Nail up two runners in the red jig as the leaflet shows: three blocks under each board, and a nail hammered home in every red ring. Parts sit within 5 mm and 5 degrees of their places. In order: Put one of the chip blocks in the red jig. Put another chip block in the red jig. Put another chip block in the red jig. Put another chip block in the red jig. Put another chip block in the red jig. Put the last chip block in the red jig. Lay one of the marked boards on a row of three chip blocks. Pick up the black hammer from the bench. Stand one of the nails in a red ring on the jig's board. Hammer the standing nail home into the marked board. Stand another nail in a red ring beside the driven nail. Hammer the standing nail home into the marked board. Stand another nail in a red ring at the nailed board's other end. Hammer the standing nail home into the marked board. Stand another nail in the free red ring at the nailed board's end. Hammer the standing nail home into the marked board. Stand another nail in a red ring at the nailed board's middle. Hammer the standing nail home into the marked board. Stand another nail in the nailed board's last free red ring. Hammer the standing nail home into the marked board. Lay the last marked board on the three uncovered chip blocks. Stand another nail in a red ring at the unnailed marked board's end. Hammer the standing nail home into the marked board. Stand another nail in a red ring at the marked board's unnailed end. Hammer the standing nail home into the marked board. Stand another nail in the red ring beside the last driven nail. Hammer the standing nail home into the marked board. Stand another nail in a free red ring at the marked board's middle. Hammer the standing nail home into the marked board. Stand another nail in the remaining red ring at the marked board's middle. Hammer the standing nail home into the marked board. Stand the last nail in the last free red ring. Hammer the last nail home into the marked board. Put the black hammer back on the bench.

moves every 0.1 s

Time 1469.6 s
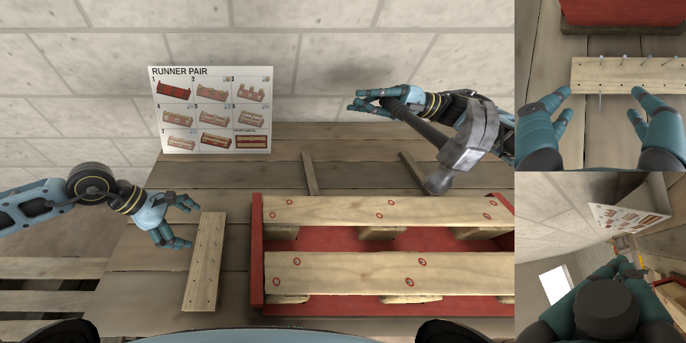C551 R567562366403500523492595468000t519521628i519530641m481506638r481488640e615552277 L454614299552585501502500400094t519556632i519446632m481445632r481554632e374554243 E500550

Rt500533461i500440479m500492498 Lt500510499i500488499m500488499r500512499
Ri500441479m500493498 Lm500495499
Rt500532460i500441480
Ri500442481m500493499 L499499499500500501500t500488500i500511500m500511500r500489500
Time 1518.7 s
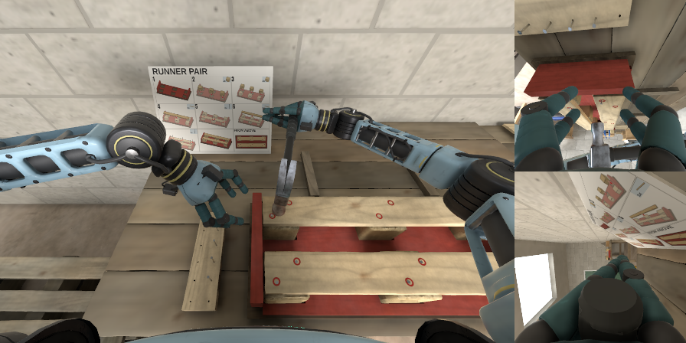C551 R508586372403496524498600508000t519522628i519532641m481512640r481489640e597564293 L487590301557582496507500600060t519538631i519462631m481462631r481538631e385546273 E500550

R498513496504502499500i500446485m500501500e500507498
R513383506462498509500i500444483e520434502
R523312512441496515500i500442482m500502500e517396503
R518354507452496513500i500441480m500497499e506421501
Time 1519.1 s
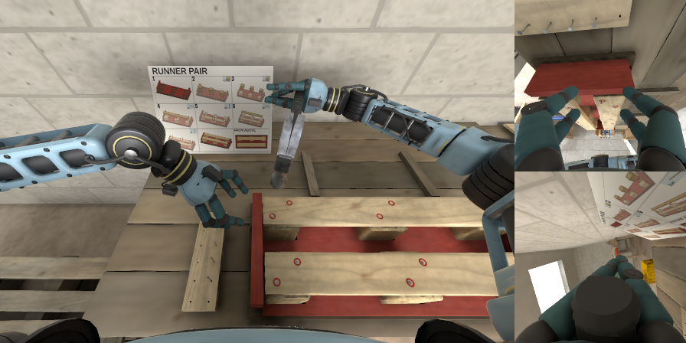C551 R512553375403495523489595472000t519521628i519530641m481520641r481489640e599556293 L487590301557582496507500600060t519538631i519462631m481462631r481538631e385547273 E500550

R502482497491500501500i500452487e501488500 Le501499501
R485613488534503489500i500450486m500492499e494562500
R477687485560506483500i500448484m500493499e479604497
R482642486548505487500i500445483m500496499e478581495 Le500503500
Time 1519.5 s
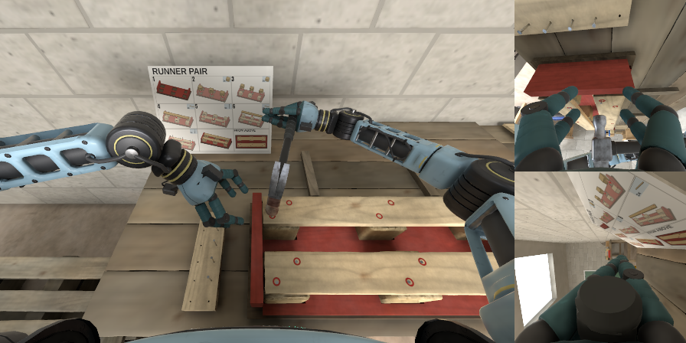C551 R508586372403496524498600508000t519521628i519531641m481514640r481489640e597564293 L487590301557582496507500600060t519538631i519462631m481462631r481538631e385546273 E500550

R499512495504502499500i500443482e501506498
R511423503473499505500e516455503
R513433506473499503500i500440479e512456505
R507485504484499499500i500441480m500498500e499483505
